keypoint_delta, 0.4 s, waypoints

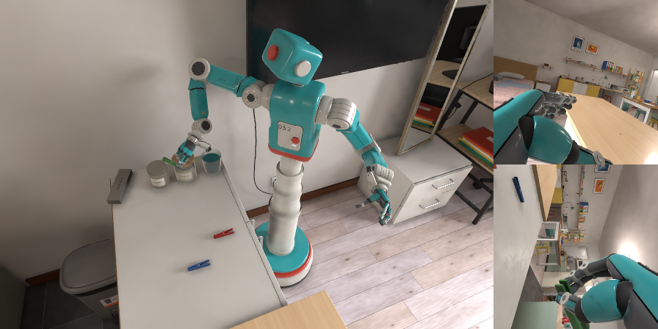R -242 740 755, -62 68 -40, 9 -44 -89, 6, tips 11 22 82, 14 38 83, 4 37 81, -7 28 37, -15 27 34. L 340 682 503, -79 23 -57, -50 30 81, 63, tips 10 8 81, 14 -69 82, 3 -70 83, -8 -70 80, -19 -69 68. Camera 899, 0 70 71, 100 1 0

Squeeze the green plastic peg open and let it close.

R449449498501506521488508534t499508498i501497499m500497499r501499500l500500500 L500500500501500500501500500
